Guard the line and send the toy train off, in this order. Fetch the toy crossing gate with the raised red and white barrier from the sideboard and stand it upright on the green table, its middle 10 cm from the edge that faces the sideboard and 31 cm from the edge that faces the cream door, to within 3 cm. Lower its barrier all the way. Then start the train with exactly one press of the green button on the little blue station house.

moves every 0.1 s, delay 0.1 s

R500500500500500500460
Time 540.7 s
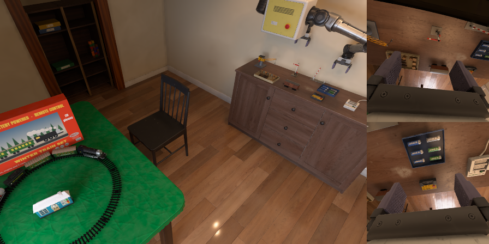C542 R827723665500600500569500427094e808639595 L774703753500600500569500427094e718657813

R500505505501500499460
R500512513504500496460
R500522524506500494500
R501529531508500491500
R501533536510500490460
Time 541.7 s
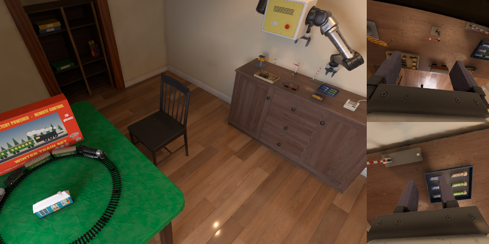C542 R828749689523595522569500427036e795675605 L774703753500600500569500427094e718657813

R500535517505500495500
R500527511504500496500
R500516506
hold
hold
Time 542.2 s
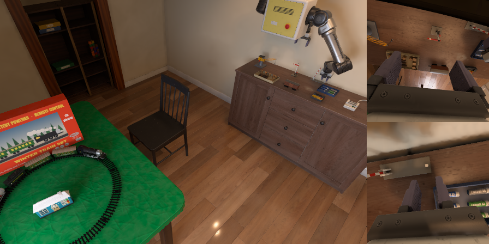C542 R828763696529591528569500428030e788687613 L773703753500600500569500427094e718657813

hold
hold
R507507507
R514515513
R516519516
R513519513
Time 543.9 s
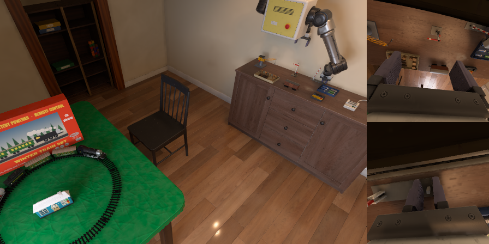C542 R836774704529591528569500428016e789694626 L774703753500600500569500427094e718657813

hold
hold
hold
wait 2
R498490498
R497479497
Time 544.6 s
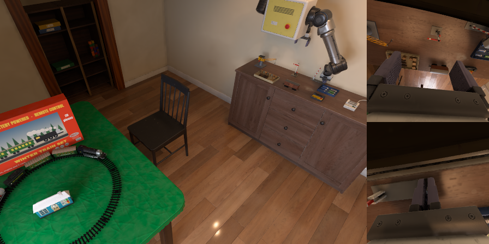C542 R835774704529591528569500428005e789694626 L774703753500600500569500427094e718657813

R497469496
R498463497
R498456498
R498451498
R496449496
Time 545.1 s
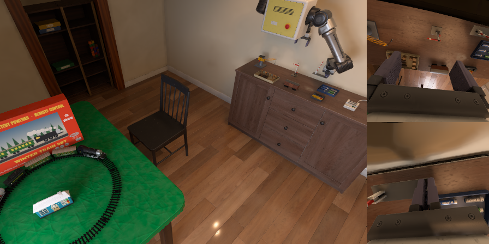C542 R834755702530591528569500428005e792688618 L774703753500600500569500427094e718657813

R493450493
R487456487e510473476
R481464481
R481474482
R486483487
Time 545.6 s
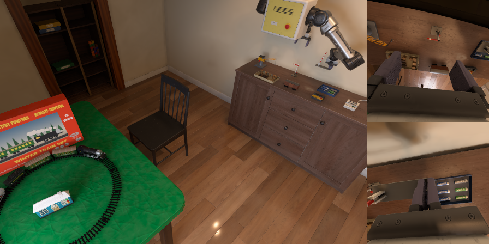C542 R827732696530591528569500428005e796675606 L774703753500600500569500427094e718657813

R493492494
hold
hold
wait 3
B499500499
B498500496
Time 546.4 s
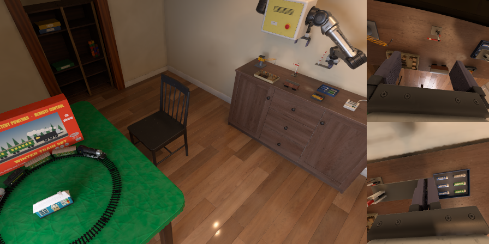C542 R825729693529591528569500428005e797670602 L774703753500600500569500427094e718657813

B496500493
B495500489
B493500486
B491500483
B489500481
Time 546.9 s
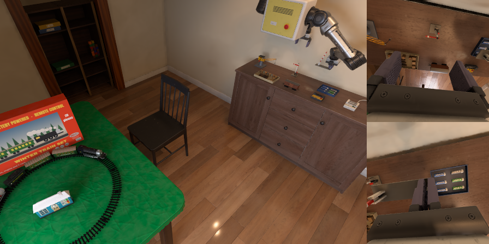C542 R823729688530591527567500426005e792670597 L774703749500600500566500425094e720657811

R499500499 B487499478
B485499475
B483499472
B481498469
B478497466
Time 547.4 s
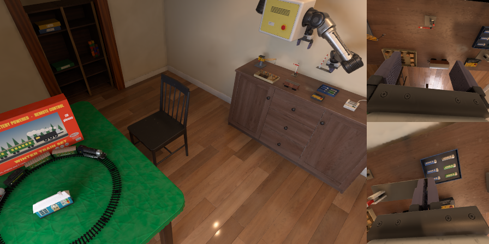C542 R817729673532591525561500421005e778670585 L773703738500600500560500420094e724657803

B475497464
B473496461
B471494459
B468493456
B464491454
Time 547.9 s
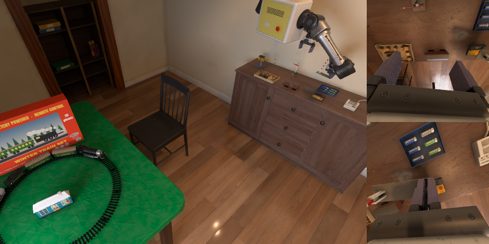C542 R804729647535591520550500413005e754670565 L769703717500600500549500413094e730657789

B462489452
B459487449
B457484447
B455481446
B452479444
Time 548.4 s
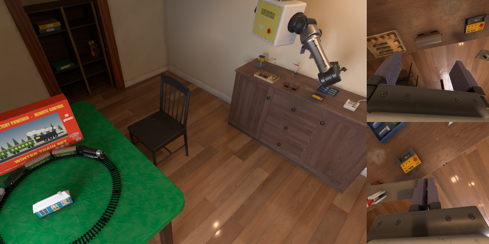C542 R780729611538591514533500406005e717670539 L758703687500600500532500405094e733657764

B450475442
B448471440
B447468439
B446464438
B446459436
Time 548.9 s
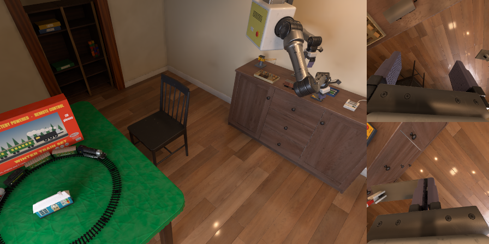C542 R744729568540591505513500401005e667670511 L739703646500600500512500401094e730657727

B446455435
B446452434
B447448433
B449444433
B450440432
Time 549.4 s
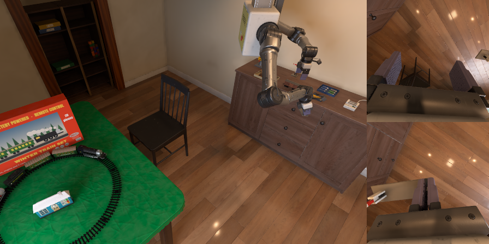C542 R696729521540591496489500401005e608670484 L709703599500600500488500401094e720657679

B452437432
B456434432
B459432431
B462430431
B465428431
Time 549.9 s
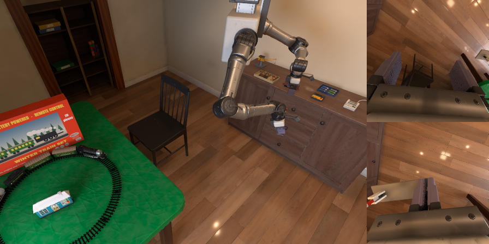C542 R639729476538591486465500406005e544670462 L671703548500600500464500407094e701657624

B469427432
B474426432
B478427433
B482428434
B486429435
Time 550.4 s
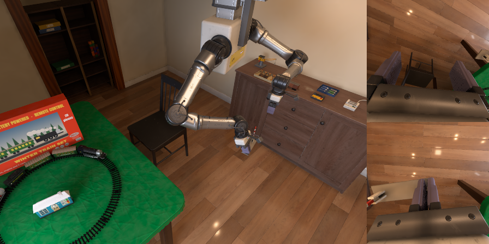C542 R579729438534591477443500418005e483670448 L627703500500600500442500419094e675657567

B490430435
B493432436
B496435437
B499437439
B503440441
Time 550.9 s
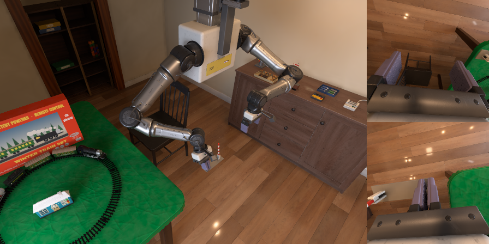C542 R522729412527591470425500433005e432670444 L584703461500600500425500434094e646657514

B505444442
B506448443
B508451445
B510454448
B511458450
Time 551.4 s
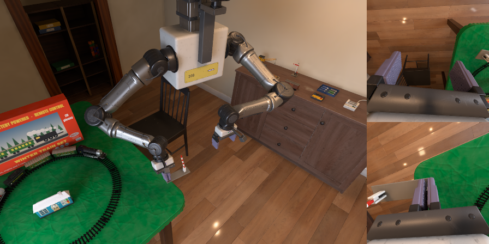C542 R475729397520591465413500451005e393670447 L545703432500600500413500451094e617657471

B511462452
B512465453
B512468456
B512471458
B511475461
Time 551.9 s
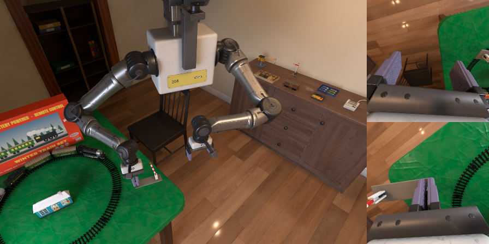C542 R439729390514591462406500466005e367670454 L514703412500600500405500467094e592657439

B511478464
B510480467
B510482469
B509485472
B508487475
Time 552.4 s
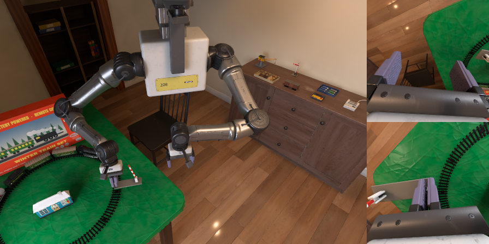C542 R415729390509591460402500479005e352670462 L493703402500600500402500480094e573657418

B507489478
B506491480
B505493484
B504494487
B503495490
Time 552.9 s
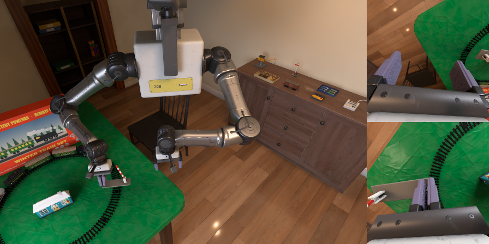C542 R402729391505591460401500487005e345670468 L481703397500600500401500488094e562657407

B503497492
hold
hold
hold
hold
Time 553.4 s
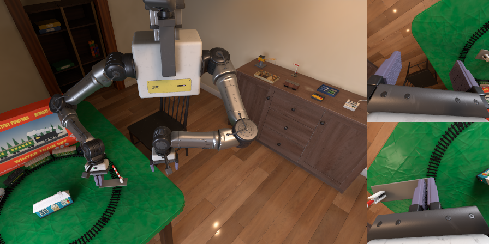C542 R399729391505591460401500489005e343670470 L477703396500600500401500490094e559657404

hold
R504502510500504500500
R509505521500509500500
R514508533500514500500
R517509539500517500500
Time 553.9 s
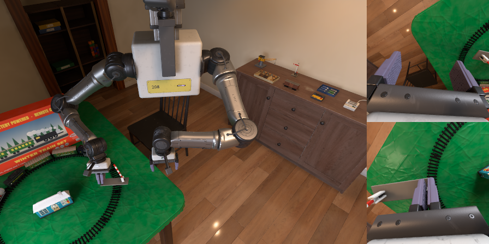C542 R401730395502591459400500495005e344672473 L477703396500600500401500490094e559657404

R518509542500518500500
R518509543500518500500
R518510543500518500500
R519510543500518500500
R519510543500518500500e529516538
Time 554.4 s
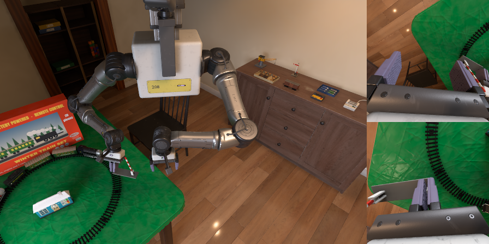C542 R410735417489591461403500526005e355683490 L477703396500600500401500490094e559657404

R518510543500519500500e530512539
R518509543500519500500e531510540
R518509543500518500500
R518510543500517500500
R517509541501517500500
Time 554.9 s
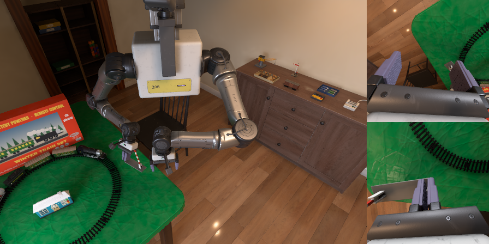C542 R419739439477591466418500557005e371690511 L477703396500600500401500490094e559657404

R514507532501514500500
R510505522500510500500
R504503511
R501501504
hold
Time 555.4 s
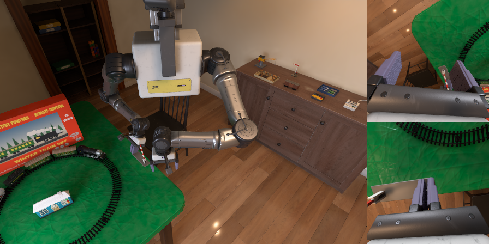C542 R426743454470591472431500573005e383689525 L477703396500600500401500490094e559657404

hold
R500512500e498502496
R500526500e500504494
R500539500e503506493
R501547500e507508492
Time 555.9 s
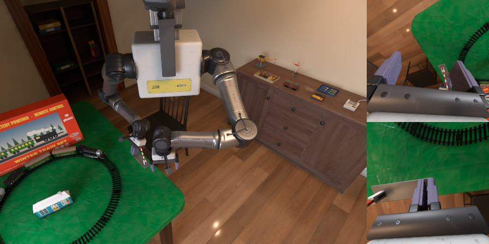C542 R426748454470591472431500573005e383690524 L477703396500600500401500490094e559657404

R500552500e509511491
R500550500e510511490
R500545501e510511490
R501539501e510510490
R500533500
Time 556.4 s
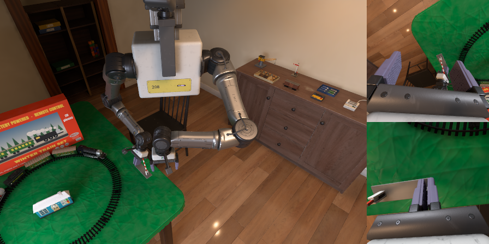C542 R426773454470591472431500573005e388695519 L477703396500600500401500490094e559657404

R500527500
R500520500
R500513500
R499506500
R500502500
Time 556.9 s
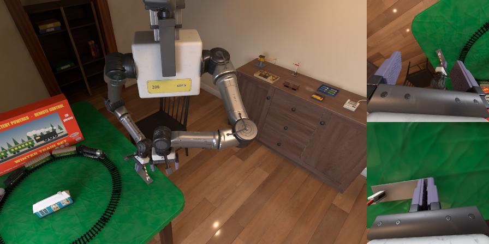C542 R426786454470591472431500573005e392698515 L477703396500600500401500490094e559657404

hold
hold
R500501500500500500519
hold
hold
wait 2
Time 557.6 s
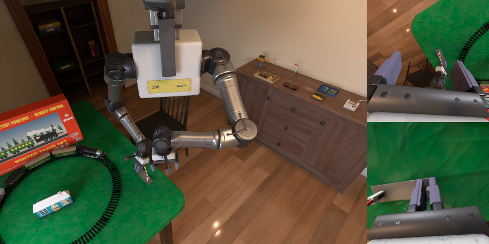C542 R426787454470591472431500573014e392699515 L477703396500600500401500490094e559657404

hold
hold
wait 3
R500493501502499500500
R500480501505496500500
R500470501509492500500e480493498
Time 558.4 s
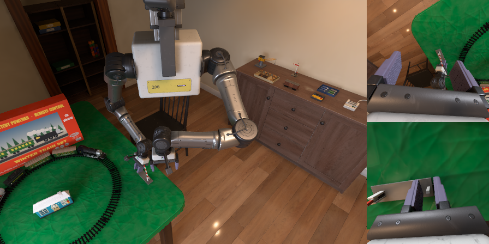C542 R426786454471592473431499572024e392698515 L477703396500600500401500490094e559657404

R500467501512489500500e477493493
R500467501513488500500e478494490
R501469501514487499500
R501472501514487499500
R501473501515487500500
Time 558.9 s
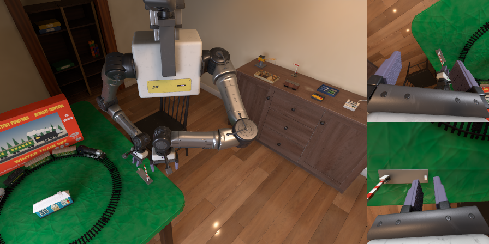C542 R426770455475596487419487557024e382695512 L477703396500600500401500490094e559657404

R503476500515487500500
R505480496514487500500
R507484493514487500500
R509488491514487500500
R510490490514487500500
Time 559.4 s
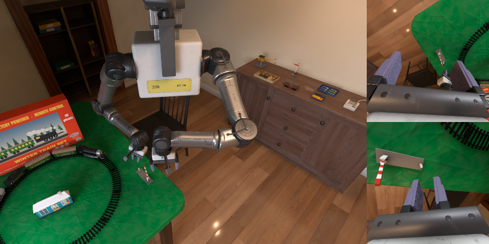C542 R428758454477597506408476531024e378697503 L477703396500600500401500490094e559657404

R510490490514487500500
R510490490514487500500
R510490490515487500500
R513491489514488499500e498506453
R511492490512489499500e481496429
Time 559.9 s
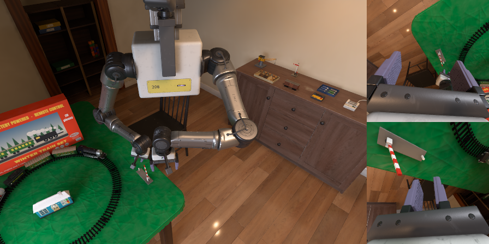C542 R433752449473593525404472501024e383703490 L477703396500600500401500490094e559657404

R505492490512489500500e480489425
R505492491513489500500e491488434
R509494492515488500500e501490442
R510498490515488500500e509493450
R510502489514487500500e514495458
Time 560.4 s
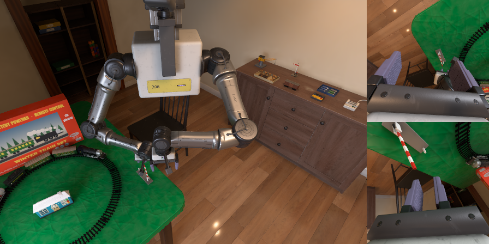C542 R438748444467586539406476474024e378700456 L477703396500600500401500490094e559657404

R511506489514487499500e518497466
R511509489514488499500e521498470
R511511489514488500500e523498473
R511511488514487500500e526498473
R511511488514487499500e527497473
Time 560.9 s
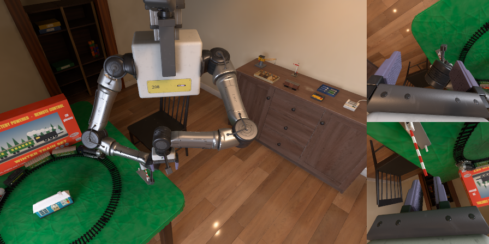C542 R443752438457574551415486449024e387698438 L477703396500600500401500490094e559657404

R510510489513488499500e525495475
R508508491510491500500e521495480
R506505494507494500500e516496486
R502503497
R500501499501499500500
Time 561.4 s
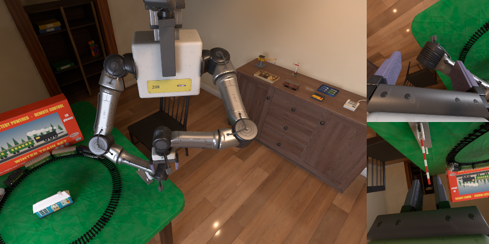C542 R448756433447563557426499432024e399696426 L477703396500600500401500490094e559657404

hold
hold
R496508505e498499498
R492517510e498497496
R488523513e498496494
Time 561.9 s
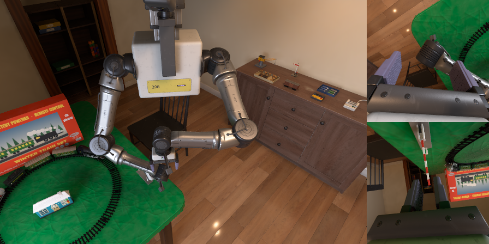C542 R447758433447563557427500432024e400696426 L477703396500600500401500490094e559657404

R488524513e500495493
R489522511e501496494
R491517510e501499499
R496510505
hold
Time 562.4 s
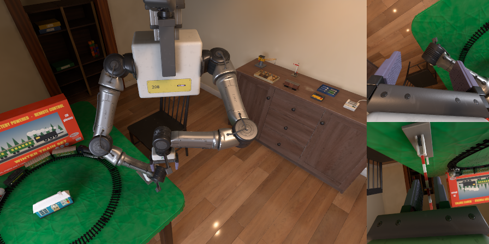C542 R442769439446563557427500432024e400694423 L477703396500600500401500490094e559657404

hold
hold
R499500500500500500476
hold
R500500500
hold
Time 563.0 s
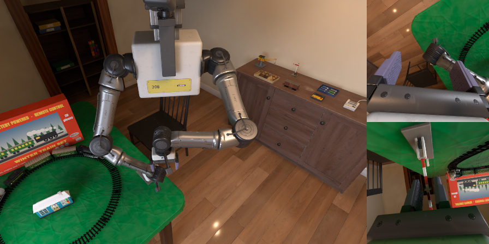C542 R441770440447563557427500432024e400694424 L477703396500600500401500490094e559657404

hold
hold
hold
hold
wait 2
R499501501497500497500
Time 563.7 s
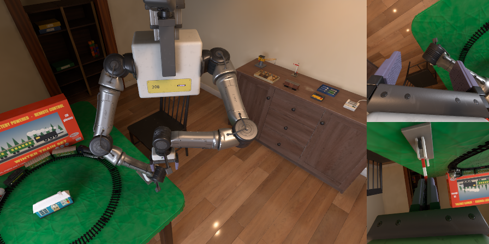C542 R441770440447563557427500432003e400694424 L477703396500600500401500490094e559657404

R497501503493500493500
R495503505489500490500
R494505506487500488500
R494506506486500487500
R494506506486500486500
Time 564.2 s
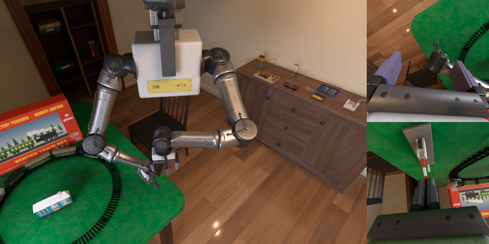C542 R440771442456577546427500431003e392693425 L477703396500600500401500490094e559657404

R495507506486500486500
R495508506486500486500
R495508505486500486500
R495508505486500487500
R496508504486500487500
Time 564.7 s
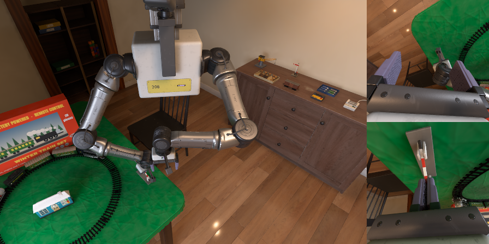C542 R437774444476594525427500431003e379690431 L477703396500600500401500490094e559657404

R496509504486500487500
R496509504486500486500
R497510504486500486500
R497510504487500487500e484497517
R498510503487500487500e486498518
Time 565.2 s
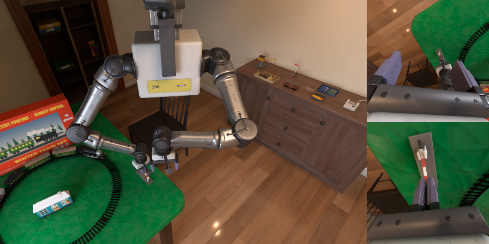C542 R436778446499600501427500431003e368688440 L477703396500600500401500490094e559657404

R498510503487500487500e487499520
R498510503487500487500
R498510502487500487500
R499510501486500487500
R499511501486500487500
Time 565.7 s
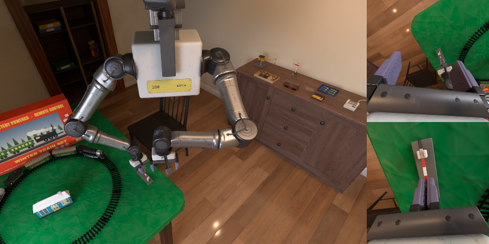C542 R435782446521595478427500431003e362687450 L477703396500600500401500490094e559657404

R500510501487500488500
R500508501490500491500
R500506501493500493500
hold
hold
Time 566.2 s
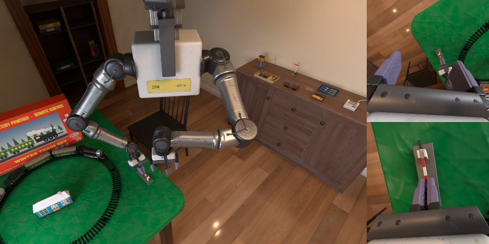C542 R435784446536586462427500431004e360688462 L477703396500600500401500490094e559657404

hold
R500505501499500499540
R500505501499500499540
R500505501499500499540
R501502500499500498540
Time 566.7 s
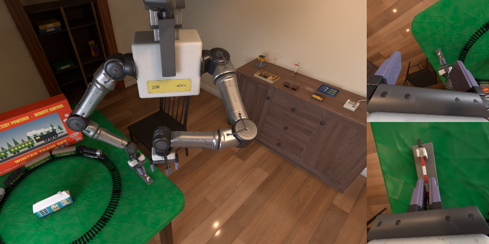C542 R435786447536585462427500431013e360689463 L477703396500600500401500490094e559657404

R500499499499500499540
R499500499499500500537
R500500500
hold
hold
